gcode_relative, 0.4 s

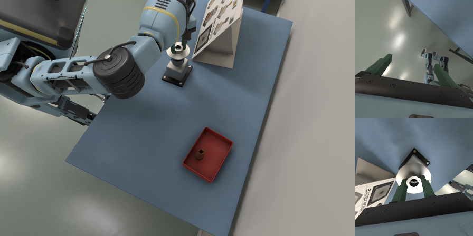R 521 -30 1009, 0 0 -100, -86 -51 0, 35. L 301 384 1082, 0 0 -100, 0 -100 0, 110. Base. Camera 526 -622 1616, 0 44 -90, 100 3 2

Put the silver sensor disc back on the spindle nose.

T1 G91 G1 X-0.5 Y-0.2 Z-9.0 A0.0 B0.0 C0.0 S27.4
